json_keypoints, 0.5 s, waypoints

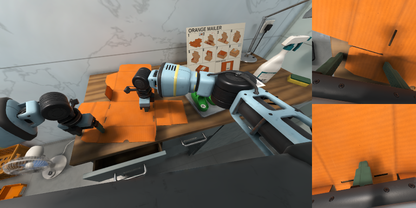R 534 -6 15, 1 0 -100, 100 -9 1, 0. L 436 268 15, 4 -5 -100, -3 -100 5, 101. Base. Head -8 50. Camera 177 -10 482, 64 -9 -77, -14 -99 0
{"right": {"points": [532.9, -5.9, 135.2, 523.8, -5.0, 15.1, 543.8, -6.9, 15.3]}, "left": {"points": [431.9, 274.4, 135.1, 434.7, 208.2, 18.2, 437.8, 328.6, 12.3]}, "base": [0.0, 0.0, 0.000], "head": [-0.139, 0.872]}

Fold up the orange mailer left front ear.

{"right": {"points": [533.1, -8.6, 129.2, 522.9, -7.6, 9.2, 542.8, -9.6, 9.2]}, "left": {"points": [437.3, 265.2, 135.1, 432.7, 198.5, 18.7, 437.0, 318.6, 11.9]}, "base": [0.0, 0.3, 0.000]}
